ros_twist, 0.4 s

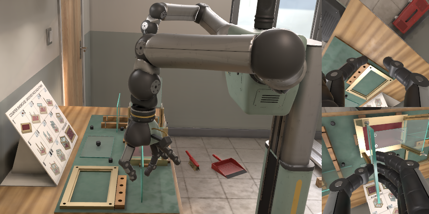R 427 -300 285, 2 35 -94, 1 94 35, 0, tips 0 -10 144, 23 6 146, 0 6 146, -23 6 146. L 457 385 219, 0 -1 -100, 82 57 0, 26, tips 0 23 145, 23 -102 129, 0 -21 146, -23 -99 132. Base. Camera 476 1161 656, -7 -95 -32, -100 6 5

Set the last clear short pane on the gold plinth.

right_twist: {linear: {x: 0.001, y: 0.000, z: -0.018}, angular: {x: 0.00, y: 0.00, z: 0.00}}
right_gripper: {position: 0.000}
right_thumb: {thumb_x: 0.000, thumb_y: 0.000, thumb_z: 0.000}
right_index: {index_x: 0.000, index_y: 0.000, index_z: 0.000}
right_middle: {middle_x: 0.000, middle_y: 0.000, middle_z: 0.000}
right_ring: {ring_x: 0.000, ring_y: 0.000, ring_z: 0.000}
left_twist: {linear: {x: 0.000, y: 0.000, z: 0.000}, angular: {x: 0.00, y: 0.00, z: 0.00}}
left_gripper: {position: 0.026}
left_thumb: {thumb_x: 0.000, thumb_y: 0.000, thumb_z: 0.000}
left_index: {index_x: 0.000, index_y: 0.000, index_z: 0.000}
left_middle: {middle_x: 0.000, middle_y: 0.000, middle_z: 0.000}
left_ring: {ring_x: 0.000, ring_y: 0.000, ring_z: 0.000}
cmd_vel: {linear: {x: 0.000, y: 0.000}, angular: {z: 0.000}}
